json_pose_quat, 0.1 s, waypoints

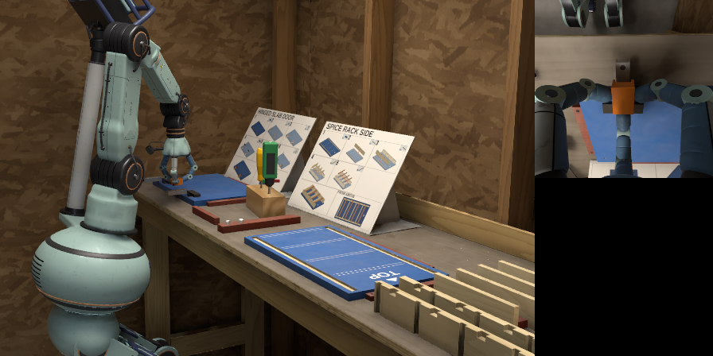R 205 154 68, 2 -1 -100, 51 86 0, 26, tips 0 -22 132, 19 10 132, -18 10 131. Base. Camera -642 -2076 548, 46 87 -19, 88 -47 0
{"arm": {"position": [0.205, 0.154, 0.068], "rotation": [0.009, 0.262, 0.965, 0.000], "gripper": 0.026, "thumb": [0.000, -0.022, 0.132], "index": [0.019, 0.010, 0.132], "middle": [-0.018, 0.010, 0.131]}, "base": [0.000, 0.000, 0.000]}

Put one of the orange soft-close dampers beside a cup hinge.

{"arm": {"position": [0.204, 0.154, 0.068], "rotation": [0.005, 0.262, 0.965, 0.002], "gripper": 0.012, "thumb": [0.000, -0.018, 0.130], "index": [0.015, 0.007, 0.130], "middle": [-0.015, 0.008, 0.130]}}
